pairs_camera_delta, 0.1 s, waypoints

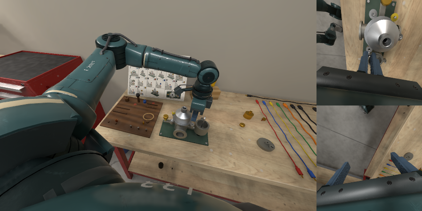R 455 184 141, 0 75 66, -38 -61 70, 110. L 157 51 513, 1 75 66, 36 -62 70, 8. Base. Head 38 42. Camera 1332, 0 -75 -66

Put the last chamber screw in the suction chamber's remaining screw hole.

R: position x=+0 y=+0 z=+0 | L: position x=+0 y=+19 z=+19 grip=-2 | base forward=+0 left=+0 turn_left=+0.0
